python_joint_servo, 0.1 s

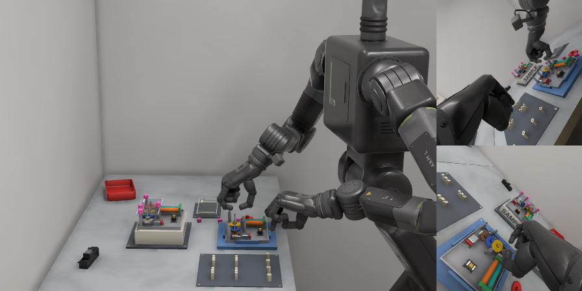R joints 10 39 -54 134 -4 -86 61, 303 -129 65, 4 0 -100, 100 4 4, 6, tips 18 32 106, 18 63 108, 7 44 74, -10 40 66, -21 40 59. L joints -21 54 -46 139 -49 -32 64, 249 100 106, 52 -25 -82, -64 53 -56, 0, tips 21 -44 80, 17 -48 125, 6 -44 74, -10 -40 66, -22 -39 59. Torso joints 357. Base. Camera 614 1689 762, -14 -95 -27, -99 14 0
right.servo_j([0.167, 0.684, -0.944, 2.347, -0.073, -1.498, 1.070])
right.gripper.move(0.006)
right.move_thumb(0.018, 0.032, 0.106)
right.move_index(0.018, 0.063, 0.108)
right.move_middle(0.007, 0.044, 0.074)
right.move_ring(-0.010, 0.040, 0.066)
right.move_little(-0.021, 0.040, 0.059)
left.servo_j([-0.358, 0.939, -0.803, 2.417, -0.858, -0.554, 1.122])
left.gripper.move(0.000)
left.move_thumb(0.021, -0.044, 0.080)
left.move_index(0.017, -0.048, 0.125)
left.move_middle(0.006, -0.044, 0.074)
left.move_ring(-0.010, -0.040, 0.066)
left.move_little(-0.022, -0.039, 0.059)
torso.move(0.357)
base.move(0.000, 0.000, 0.000)

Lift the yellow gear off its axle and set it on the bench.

right.servo_j([0.191, 0.648, -0.972, 2.300, -0.080, -1.474, 1.069])
right.move_thumb(0.017, 0.032, 0.106)
right.move_ring(-0.010, 0.041, 0.066)
right.move_little(-0.021, 0.039, 0.059)
left.servo_j([-0.360, 0.939, -0.802, 2.419, -0.859, -0.554, 1.123])
